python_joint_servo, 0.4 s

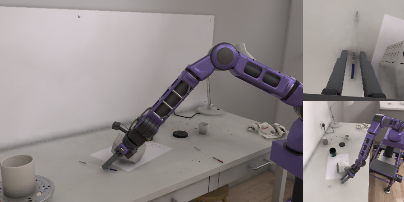R joints 26 58 13 83 -97 24 -73, 690 -279 772, 50 -45 -74, -66 -75 0, 24. Torso joints 53. Camera 881 803 1312, -31 -92 -25, -95 31 2
arm.servo_j([0.455, 1.013, 0.232, 1.449, -1.690, 0.412, -1.278])
arm.gripper.move(0.024)
torso.move(0.053)

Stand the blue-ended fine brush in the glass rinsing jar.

arm.servo_j([0.451, 1.028, 0.224, 1.447, -1.719, 0.407, -1.246])
